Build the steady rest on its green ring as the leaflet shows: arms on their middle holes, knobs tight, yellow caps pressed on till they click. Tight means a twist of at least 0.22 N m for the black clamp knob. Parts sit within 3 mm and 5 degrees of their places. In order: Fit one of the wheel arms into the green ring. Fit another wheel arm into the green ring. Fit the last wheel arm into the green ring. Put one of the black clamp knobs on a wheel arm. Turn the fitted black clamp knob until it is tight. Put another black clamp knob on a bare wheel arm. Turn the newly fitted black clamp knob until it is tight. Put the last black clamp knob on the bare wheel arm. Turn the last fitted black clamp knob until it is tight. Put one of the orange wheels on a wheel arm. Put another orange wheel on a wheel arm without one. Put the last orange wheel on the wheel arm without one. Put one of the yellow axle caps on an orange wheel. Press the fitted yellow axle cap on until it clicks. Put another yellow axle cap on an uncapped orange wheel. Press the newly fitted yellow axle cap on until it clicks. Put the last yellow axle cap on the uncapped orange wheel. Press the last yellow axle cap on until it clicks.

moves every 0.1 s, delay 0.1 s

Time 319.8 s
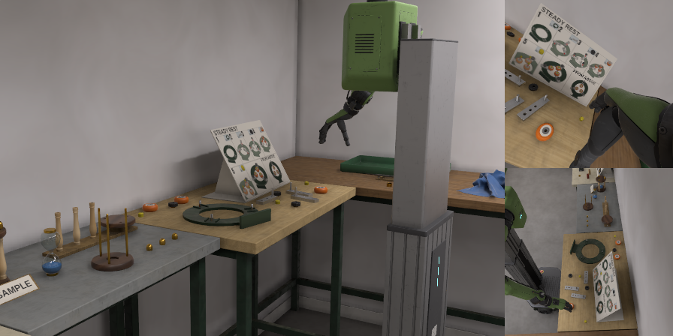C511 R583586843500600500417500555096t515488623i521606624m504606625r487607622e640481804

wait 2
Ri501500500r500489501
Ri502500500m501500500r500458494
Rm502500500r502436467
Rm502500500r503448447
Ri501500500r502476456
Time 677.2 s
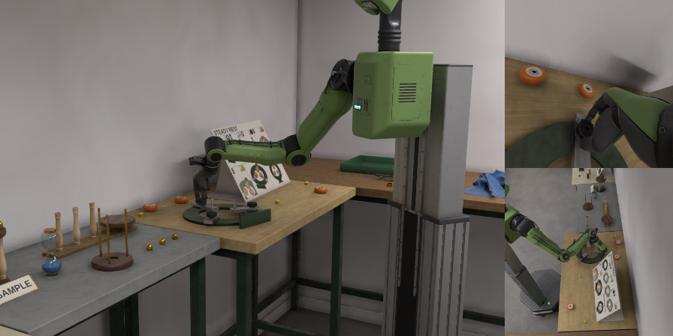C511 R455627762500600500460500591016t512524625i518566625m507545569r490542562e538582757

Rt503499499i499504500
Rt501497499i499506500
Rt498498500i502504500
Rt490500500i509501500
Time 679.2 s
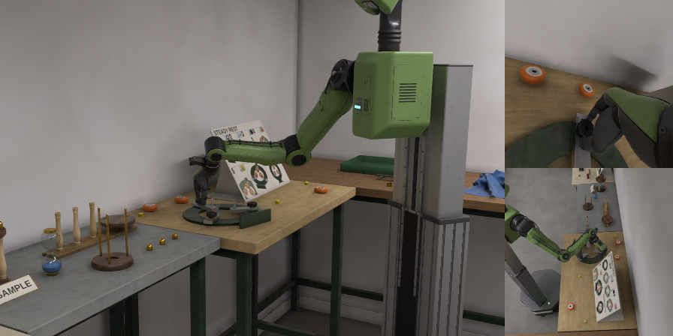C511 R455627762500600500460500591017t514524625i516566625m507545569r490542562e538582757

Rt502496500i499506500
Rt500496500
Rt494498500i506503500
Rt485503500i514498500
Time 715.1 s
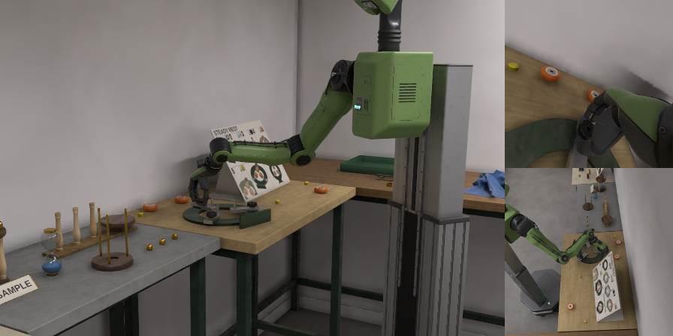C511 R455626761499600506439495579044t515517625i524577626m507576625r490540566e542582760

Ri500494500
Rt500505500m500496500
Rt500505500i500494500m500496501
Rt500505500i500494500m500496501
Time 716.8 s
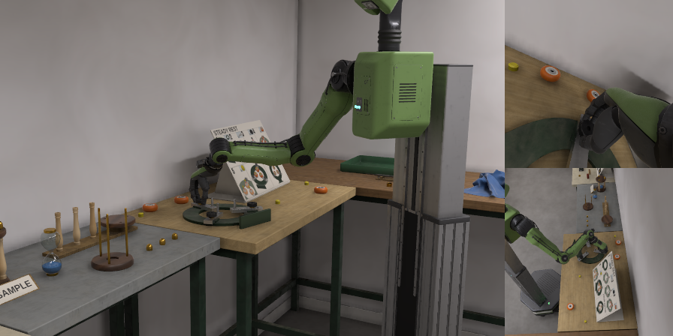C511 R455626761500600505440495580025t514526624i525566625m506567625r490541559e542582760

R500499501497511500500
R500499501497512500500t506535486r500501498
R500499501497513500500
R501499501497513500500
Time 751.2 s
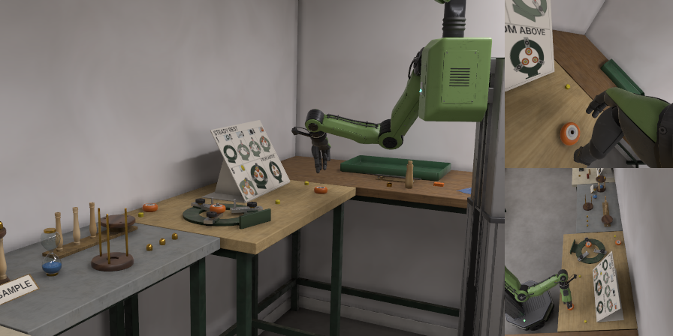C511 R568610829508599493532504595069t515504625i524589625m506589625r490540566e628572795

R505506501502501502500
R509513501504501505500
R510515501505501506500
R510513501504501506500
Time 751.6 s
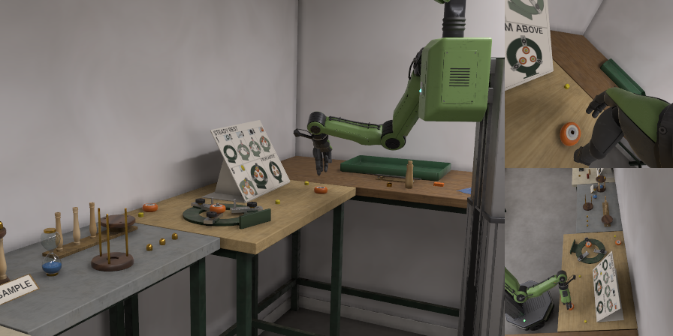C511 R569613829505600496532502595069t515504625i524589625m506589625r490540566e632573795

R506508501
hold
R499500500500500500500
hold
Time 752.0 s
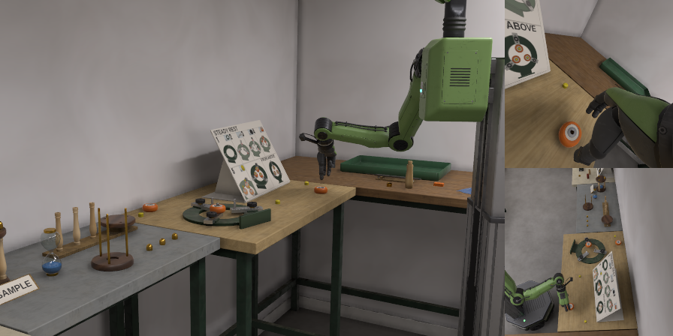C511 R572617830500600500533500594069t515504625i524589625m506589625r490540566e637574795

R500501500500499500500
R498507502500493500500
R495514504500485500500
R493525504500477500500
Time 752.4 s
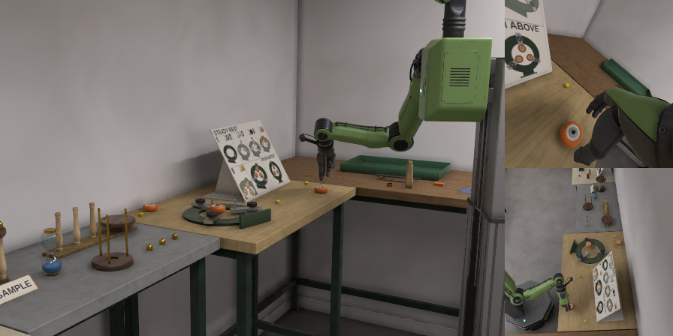C511 R571618830500600500529500596069t515504625i524589625m506589625r490540566e638574795

R494532503500474500500
R497528501500479501500
R499518500500487501500
R500509499
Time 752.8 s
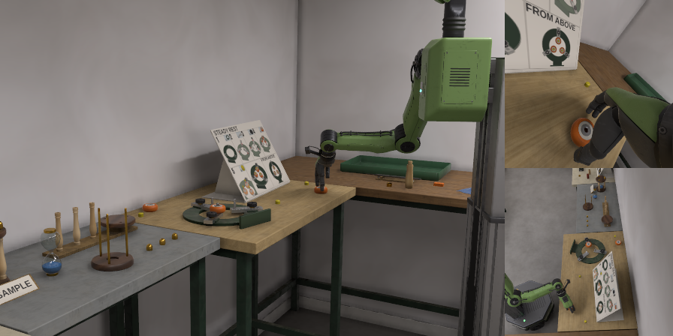C511 R569629832500600500496500600069t515504625i524589625m506589625r490540566e643575794

R500503499500498500500
hold
hold
R500499500t500503500i500496500m500496500
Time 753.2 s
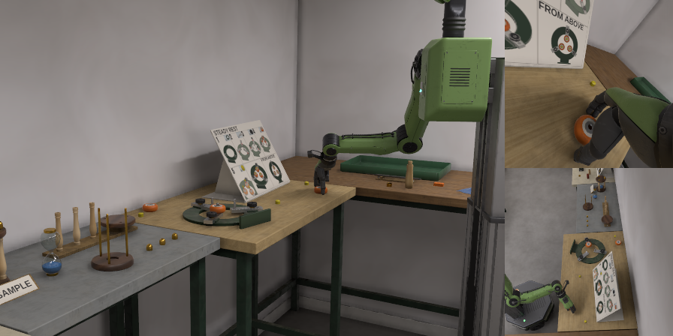C511 R569632832500600500490500600069t515504625i524589625m506589625r490540566e645575793

Rt500504500i500495500m500495500
Rt500504500m500495500
R500500500t500504500i500495500m500495500
Rt500504500i500495500m500495500
Rt500504500i500495500m500495500
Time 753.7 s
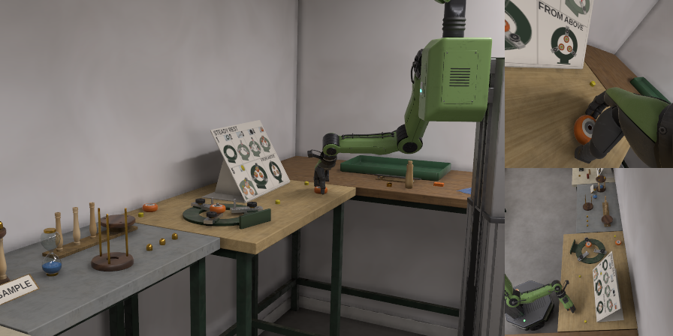C511 R569632832500600500491500600060t515508625i524584625m506583625r490540566e645575794

Rt500504500i500495500m500495500
Rt500504500i500495500m500495500
Rt500504500i500495500m500495500
R500498500500502500500t500501500i500499500m500499500
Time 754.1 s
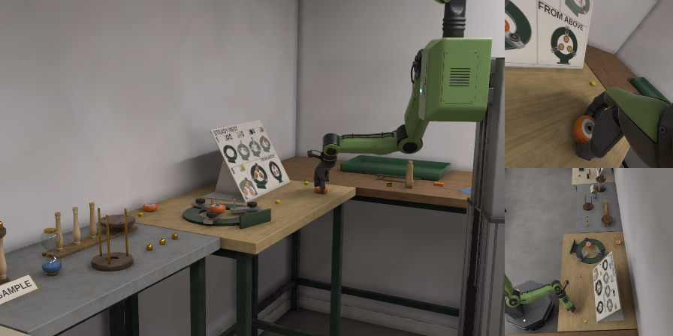C511 R569632832500600500491500600051t515512625i524578626m506578626r490540566e645575794

R500489500500507500500t501509499i499497499m500497499r500500499
R499478499500513500500t501517498i499494499m500493498r500500497
R496467497500516500500t501522496i499490498m500490497
R493462494500514500500t501520497r500500497
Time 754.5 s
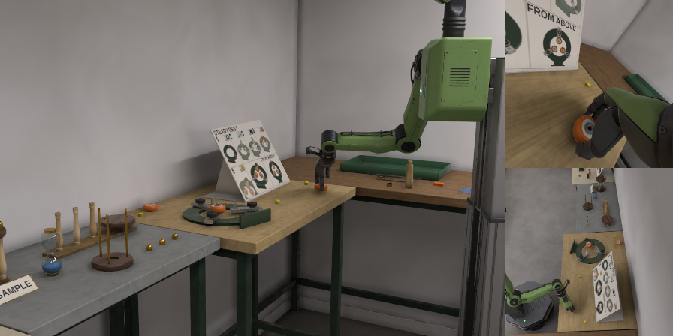C511 R569627832500600500501500600048t515513624i524577625m506577626r490540565e643575794

R488473489500498500500t501521496i499488498m500488497r500500497
R484489483500481500500
R480498479500473500500r500500497
R476499476500472500500r500501497
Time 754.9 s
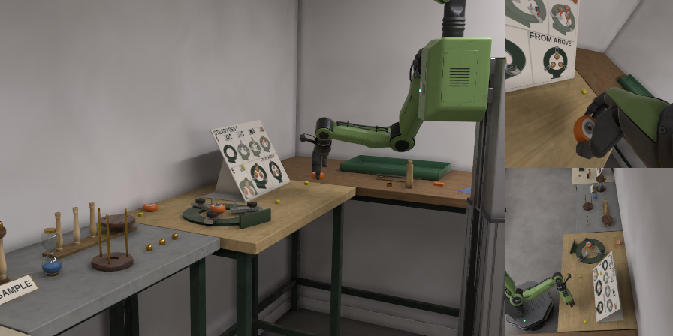C511 R564616827500600500499500600047t515514624i524576625m506576625r490540561e639574794

R471498471500472500500
R467498467500472500500
R464498464500473500500r500501498
R461497462500473501500
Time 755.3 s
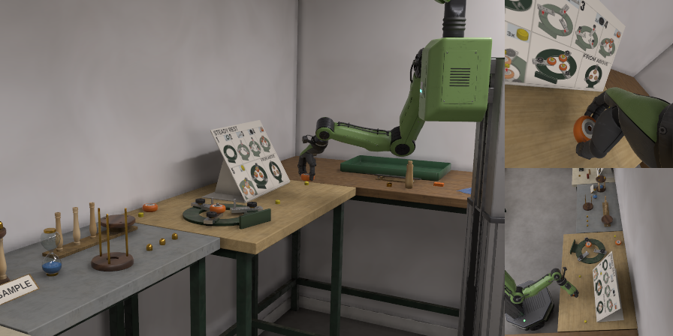C511 R554616817500600500463500593047t515514624i524576625m506576625r490541558e637578789

R460497460500475501500
R460497460500477500500r500501499
R460497460500478500500
R460497460500480501500
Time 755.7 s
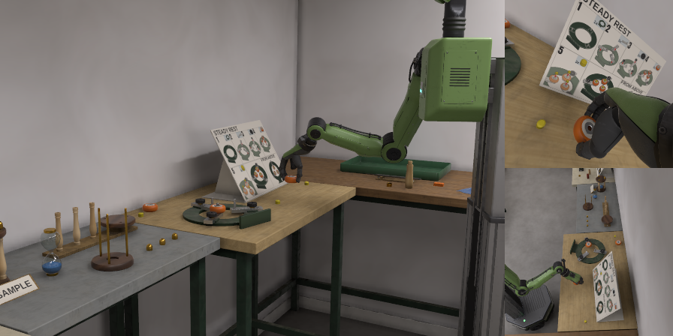C511 R535614799500600500427501568047t515514624i524576625m506576625r490542556e626582777

R460497460500481501500
R460497460500482500500
R460497460500483500500
R461497460500484501500
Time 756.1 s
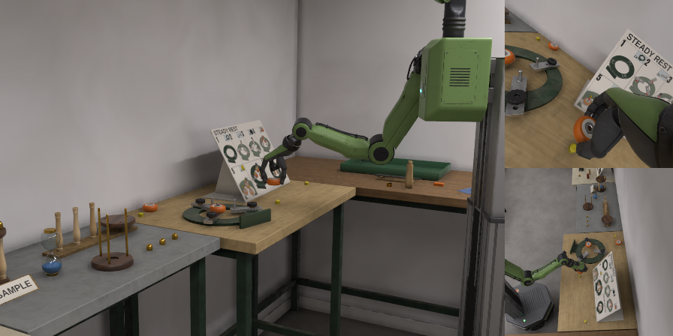C511 R518613782500600500410500544047t515514624i524576625m506576625r490543556e611581765

R461497460500485501500
R461496460500486500500
R460496460500486500500
R461497461500488501500
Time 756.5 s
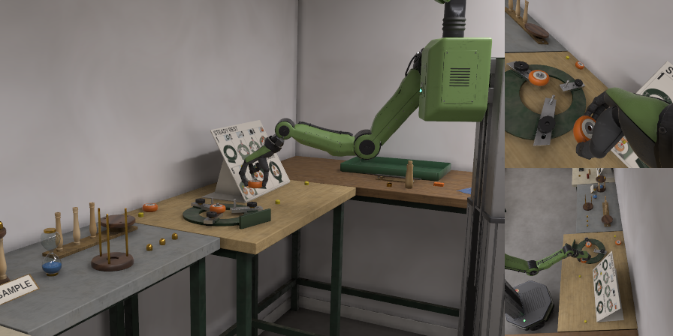C511 R501612765501600500402501522047t515514624i524576625m506576625r490543556e597574754

R469497468500490501500
R478497476500493501500
R488498487
hold
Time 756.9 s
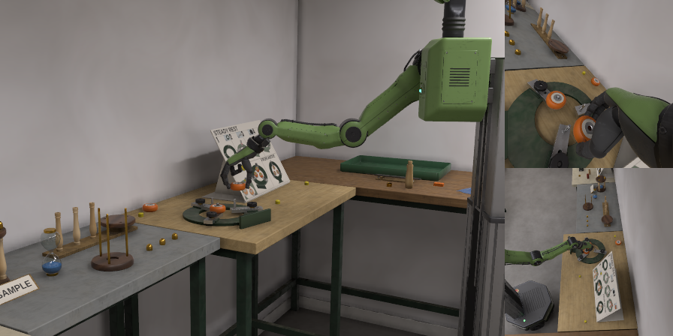C511 R487611751500600500400500506047t515514624i524576625m506576625r490543556e584564747

R500500500500500500500
hold
hold
R500503496500499500500
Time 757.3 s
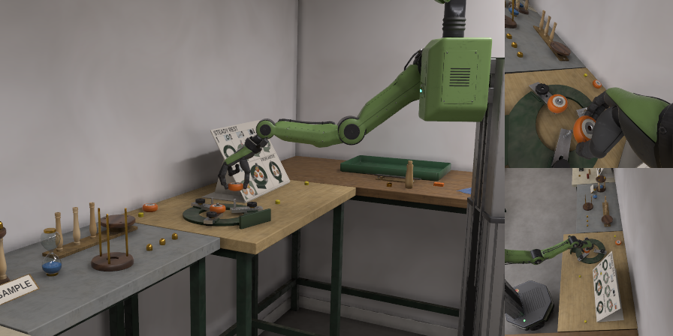C511 R486611750500600500400500506047t515514624i524576625m506576625r490543556e583562747

R500506493
R499509490500498500500
R498511489500497500500
R499511492
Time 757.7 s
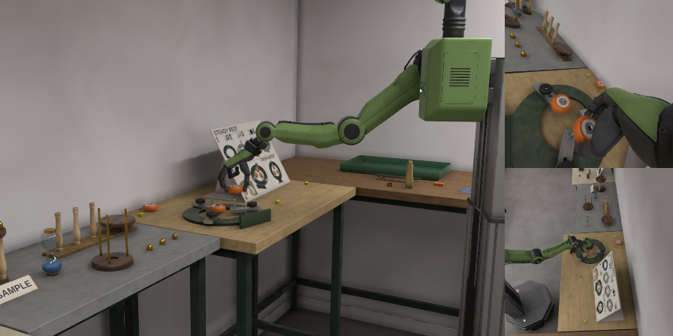C511 R486613748500600500400500504047t515514624i524576625m506576625r490543556e583562746

R499508496
R500504499
hold
hold
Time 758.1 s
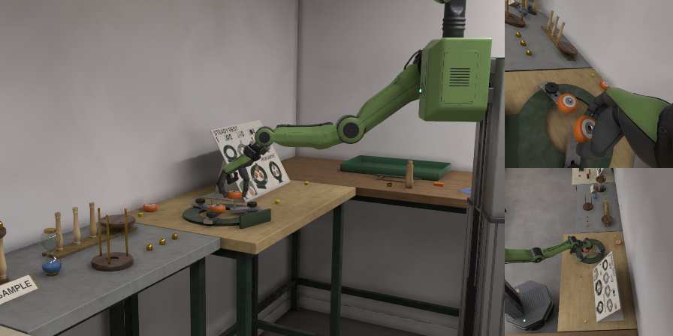C511 R485617745500600500400500502047t515514624i524576625m506576625r490543556e582561745

Rt500521496r500501500
hold
R500502500
R501505500
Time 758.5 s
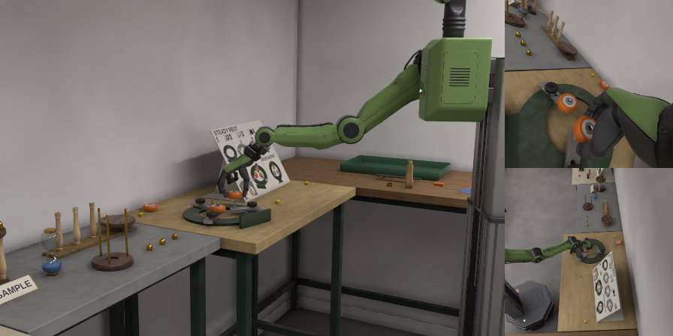C511 R485617745500600500400500502047t515514624i524576625m506576625r490543556e582561745

R501505500
R500505500
R500506500
R500505500
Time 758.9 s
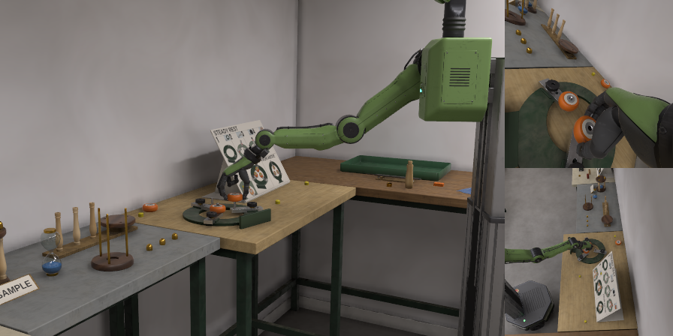C511 R485620745500600500400500502047t514514624i524575625m506576625r490543556e582561745

R500505500
R500505500
R500505500
R500505500
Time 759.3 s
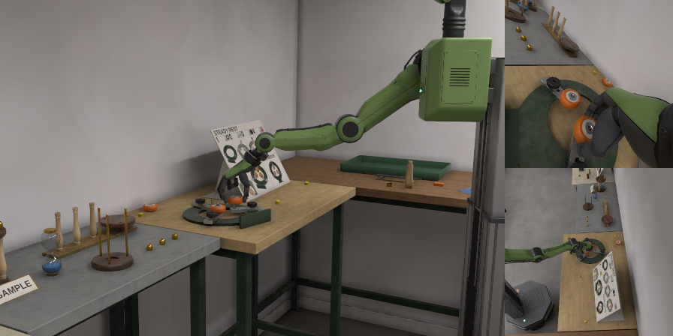C511 R485622746500600500400500502047t514514624i524575625m506576625r490543556e581560745

R500505500
R500505500
R500505500
R500506500
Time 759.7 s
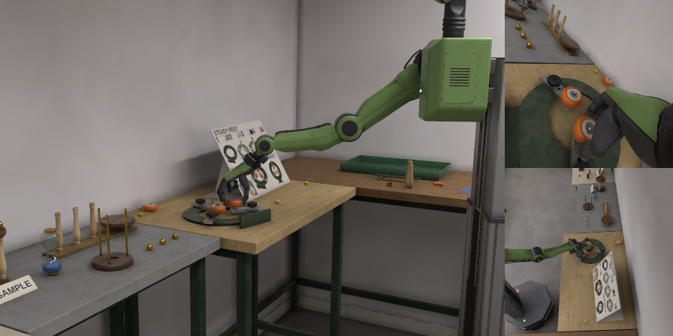C511 R485624746500600500400500502047t514514624i524575625m506576625r490543556e581560745

R500505500t502522497
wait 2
Rt501515498i499493499m500492498
R500502500t500504500i500498500m500498500
Rt500499500i500501500m500501500
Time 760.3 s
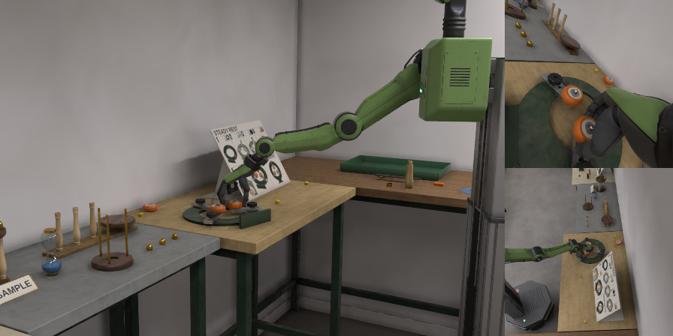C511 R485626746500600500400500502047t515514624i524575625m506576625r490543556e580559745

Rt500498500i500502500m500502500
Rt500497500i500504500m500504500
Rt500496500i500505500m500505500
Ri500506500m500506500r500498504
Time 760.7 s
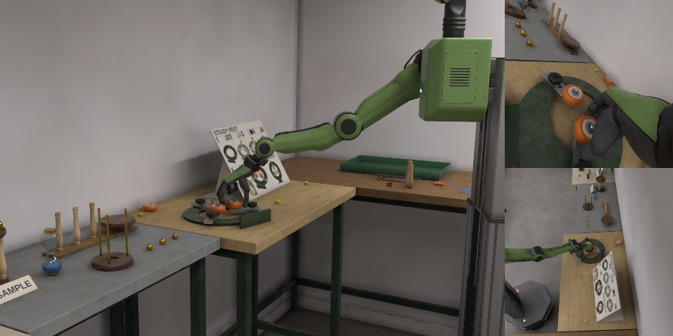C511 R485626746500600500400500502052t514511624i524578625m506579625r490543556e580558745

Rt500499500r500499505
Rr500499505
Rt501501500r500499506
hold
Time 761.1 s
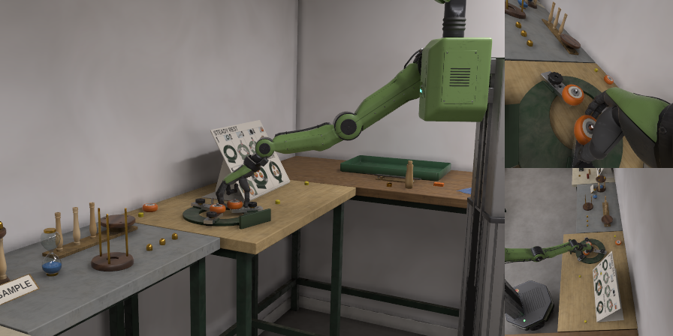C511 R485626746500600500400500502060t514509624i524584625m506584625r490542560e580558745

Rr500498504
R500497500r500499502
R500487500
R500478500
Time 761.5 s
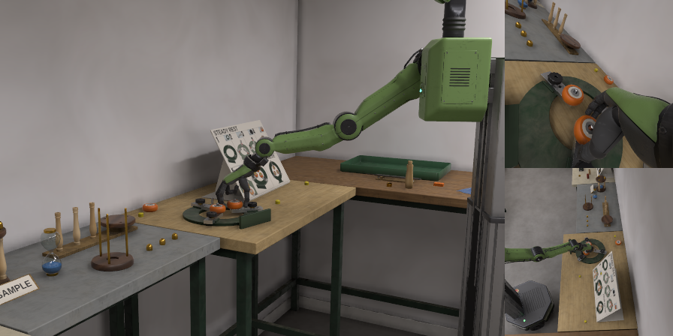C511 R485626746500600500400500502060t515509624i524584625m506584625r490540565e580559745

R501473499
R501475499
R501485500
hold
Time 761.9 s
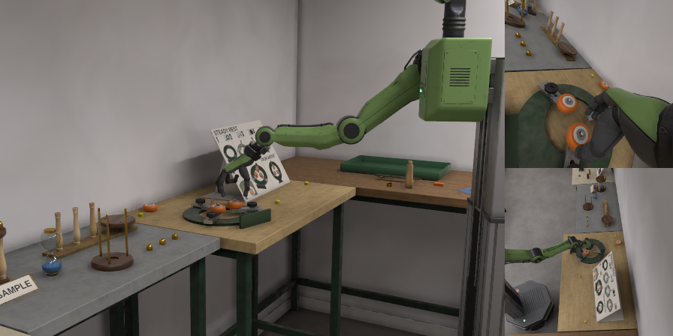C511 R485615746500600500400500502060t515509624i524584625m506584625r490540566e582562745

hold
hold
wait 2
Rt500499500i499502500m500499499
Rt500494501i498508501m499485494
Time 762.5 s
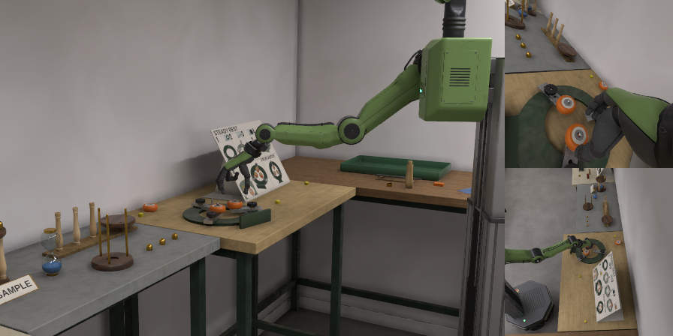C511 R485614746500600500400500502060t515509624i524584625m506584625r490540566e583562745

Rt500487500i495515500m499467478
Rt500482499i494517499m500464461
Rt500484498i494513498m501475458
Ri496507498m501490471
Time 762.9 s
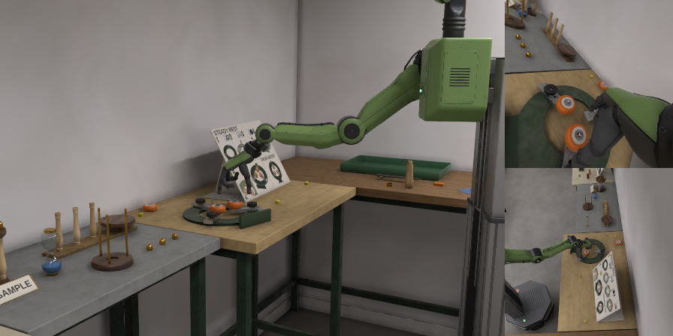C511 R485614746500600500400500502066t515494624i519601625m505548595r490540566e583562745

Rm501499488
Rm500500496
Rt500501500i499499500m500500498
R504499506500502500500t500509501i499492500
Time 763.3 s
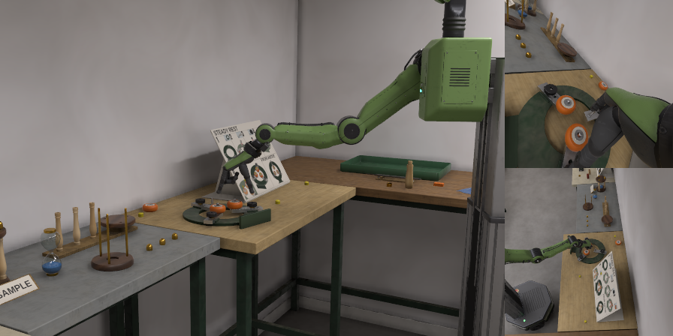C511 R485614746500600500400500502070t515488623i516601625m506544575r490540566e583562745

R512497517500504500500t500513501i499489500
R521495529500508500500t500515501
R528494538500511500500t500507501i500498500
R531494544500514500500t500520500i501485500m500500498r500500498
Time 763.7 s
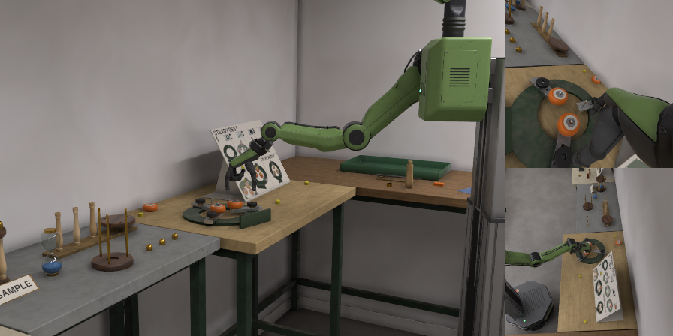C511 R492613755500600500401500511050t515502624i515590625m506544574r490540566e588567748

R531494545500515500500t500506500i501494500m500499500r499500500
R531493545500515500500t501515499i501485499m500500498r500500498
R531493545500516499500t500492500i500508500m500500501r500500501
R532493545500517499500
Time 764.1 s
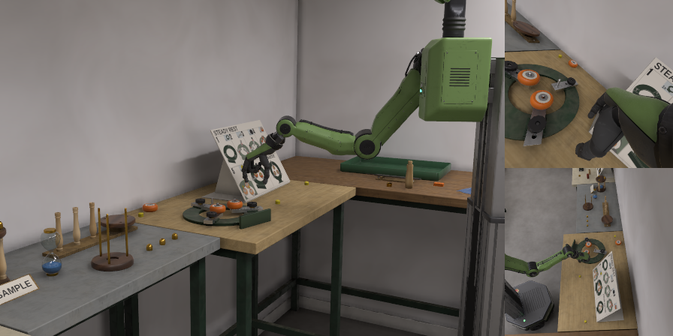C511 R505610774499600500406499533031t516515624i516579625m506543573r490540564e599576758

R532493545500518500500r500500502
R532493545500519500500
R531493545500520499500
R531493545500521499500
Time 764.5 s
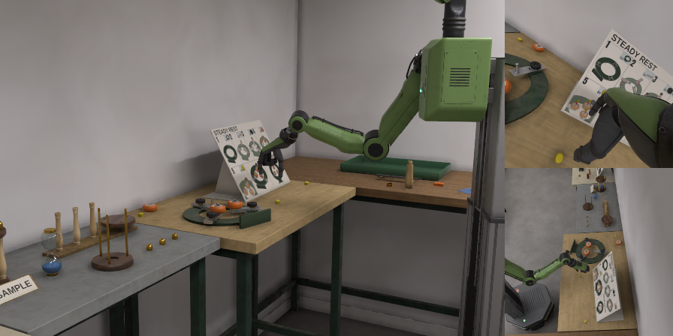C511 R519607793499600500418500558046t515505625i515589626m506544574r490540566e610578770

R532493545500522499500
R532493545500524500500
R532493545500525500500
R531493544500526499500
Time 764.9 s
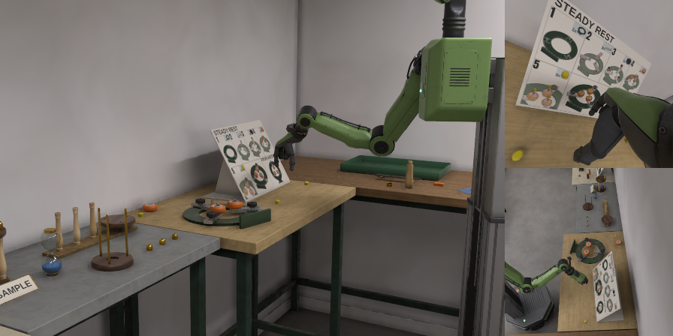C511 R533604813499600499443500582047t515505625i515589626m506544574r490540566e618576783

R530493542500527499500
R529493541500528500500
R527494538500528500500
R526494536500527499500
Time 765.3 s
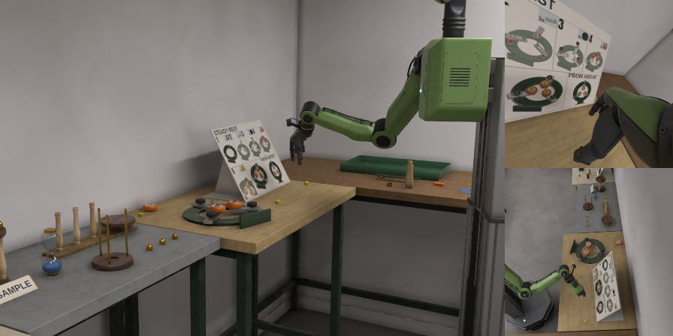C511 R545601830499600499481500598047t515505625i515589626m506544574r490540566e622571793

R525494534500527499500
R522494529501524500500
R517496522501519501500
R511497513501512501500
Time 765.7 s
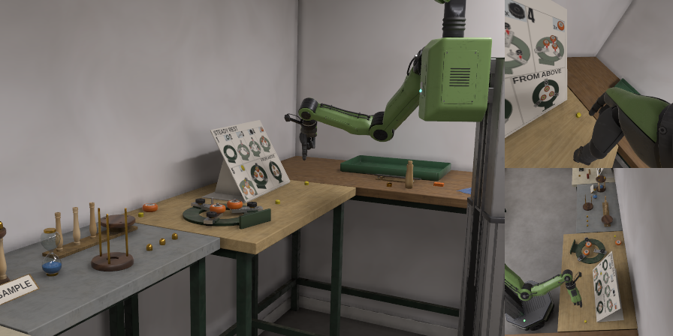C511 R554599844499600500519500598047t515505625i515589626m506544574r490540566e621565799

R505498505
hold
hold
R501500500
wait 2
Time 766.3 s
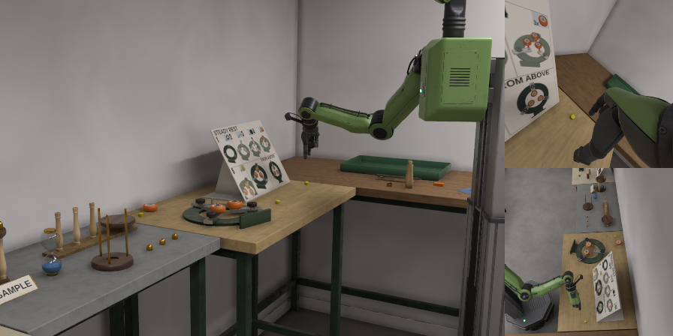C511 R556599846499600501526500597047t515505625i515589626m506544574r490540566e621564801

R500500500500500500500
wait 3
B500500503
B500500510
B500500521
B500500532
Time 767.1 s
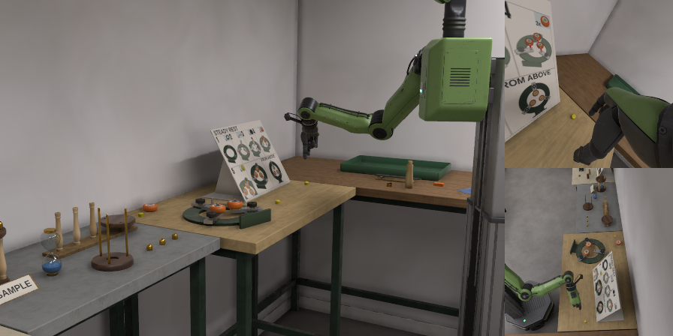C511 R555599845499600501525500597047t515505625i515589626m506544574r490540566e620564800

B500500541
B500500550
R500499499 B500500558
B500500565
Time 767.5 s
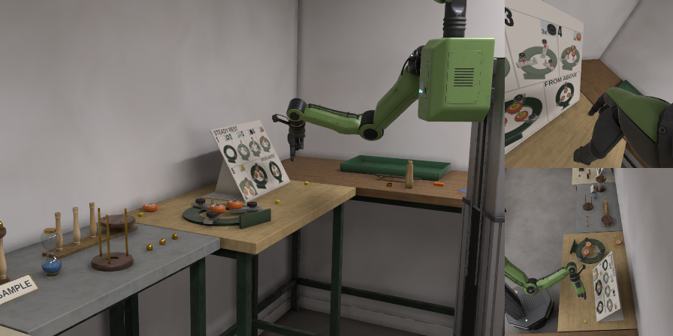C511 R538599832499600501513500599047t515505625i515589626m506544574r490540566e609564795

B500500571
R499500499 B500500575
R499500498500499500500 B500500578
B500500580
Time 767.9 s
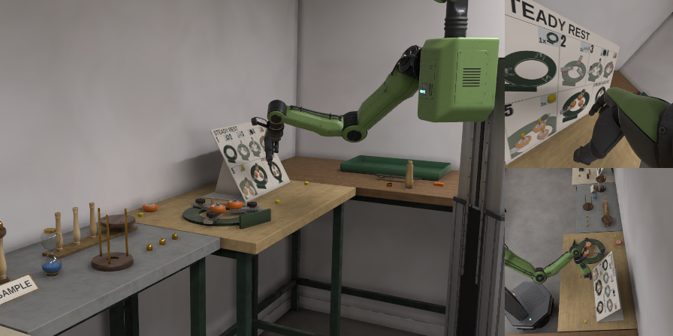C511 R513599803499600500492500600047t515505625i515589626m506544574r490540566e590564781

B500500580
B500500579
B500500577
B500500573
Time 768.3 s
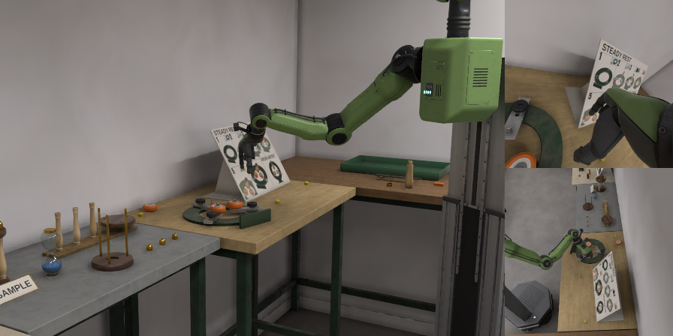C511 R493599764499600500467500595047t515505625i515589626m506544574r490540566e572564762

B500500567
B500500561
R500500501 B500500553
B500500545
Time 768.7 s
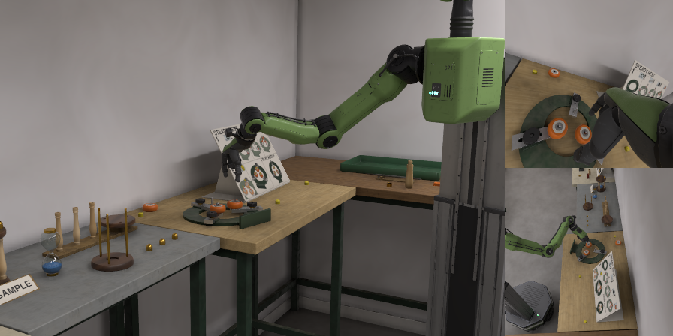C511 R483599728499600500449500586047t515505625i515589626m506544574r490540566e561564742

B500500535
B500500525
R501499501500501500500 B500500515
R501500502 B501500505
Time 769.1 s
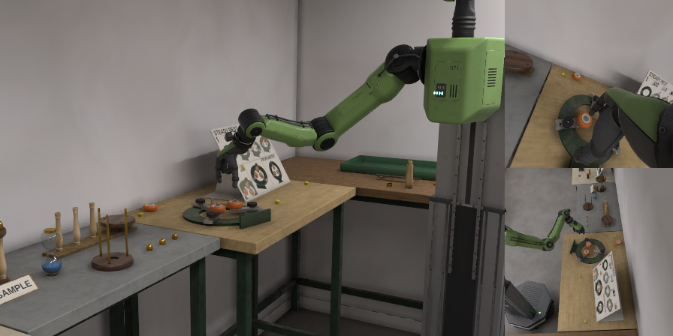C511 R481599708499600500439499580047t515505625i515589626m506544574r490540566e557564731

R500500501 B507500496
B516500488
B526500482
B535499477
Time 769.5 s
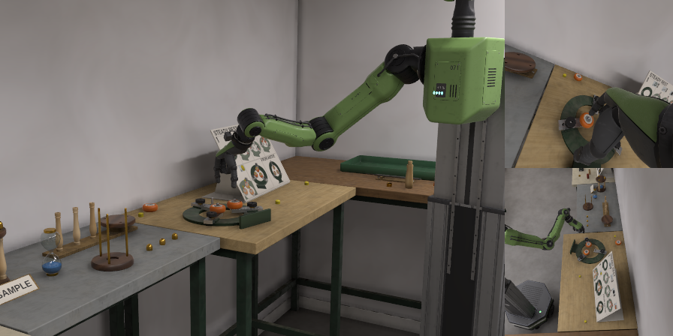C511 R479598707498600500440499580047t515505625i515589626m506544574r490540566e555564729

B544499471
R499501500 B551498467
B558498463
B562498461
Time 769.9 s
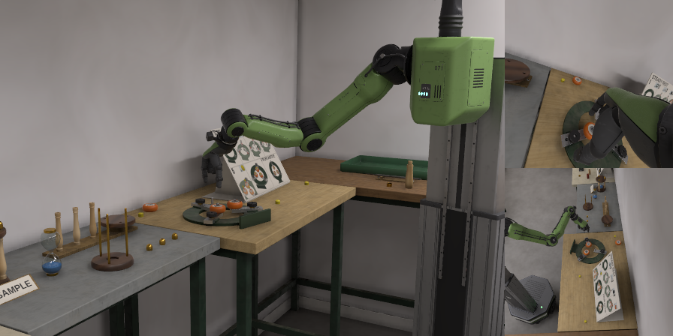C511 R467599709499600500447499585047t515505625i515589626m506544574r490540566e544564725

B566497458
R499500500 B568497456
B569497457
B567497458
